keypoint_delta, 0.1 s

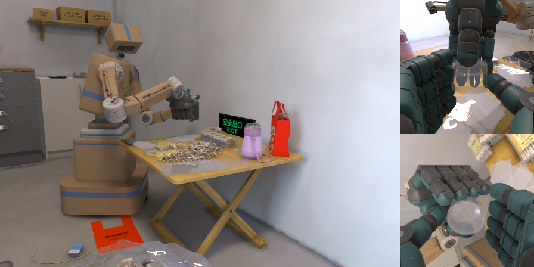R -89 225 1797, 15 57 80, -4 82 -57, 67, tips 0 -48 181, 43 45 184, 14 45 184, -14 45 184, -43 45 184. L -84 241 1833, -7 10 -99, -100 0 7, 49, tips 0 43 180, 43 -32 184, 14 -32 184, -14 -32 184, -43 -32 184. Camera 883, 0 20 98, 100 -1 0

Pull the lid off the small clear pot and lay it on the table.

R499501498501491503501500501t500500500i500500500m500500500r500500500l500500500 L500500500516500499485500501t500480496i500510498m500510498r500510498l500510498
